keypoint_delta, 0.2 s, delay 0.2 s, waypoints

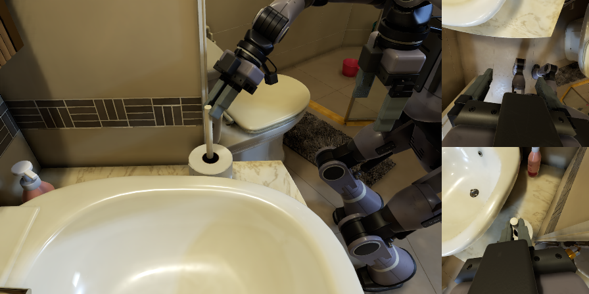R -18 393 548, -57 70 -43, -60 0 80, 14. L 276 330 469, 0 100 0, -3 0 100, 94. Camera 630, 0 68 74, 100 0 0

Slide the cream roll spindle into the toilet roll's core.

R500571499491503515508503492 L500499500
